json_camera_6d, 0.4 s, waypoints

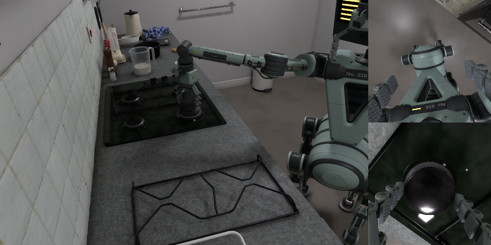R 20 -80 1155, 8 84 54, -72 -33 61, 90. L 576 -208 899, 8 84 54, -85 -23 48, 116. Camera 614, -7 -84 -54
{"right": {"position": [0.020, -0.080, 1.155], "rotation": [-0.692, 0.435, -0.576, -0.718, -0.330, 0.613], "gripper": 0.090}, "left": {"position": [0.576, -0.208, 0.899], "rotation": [-0.528, 0.493, -0.692, -0.846, -0.233, 0.480], "gripper": 0.116}}

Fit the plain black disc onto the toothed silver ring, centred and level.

{"right": {"position": [0.022, -0.067, 1.164], "rotation": [-0.692, 0.435, -0.577, -0.718, -0.330, 0.613], "gripper": 0.073}, "left": {"position": [0.576, -0.208, 0.899], "rotation": [-0.528, 0.492, -0.692, -0.846, -0.233, 0.479], "gripper": 0.116}}
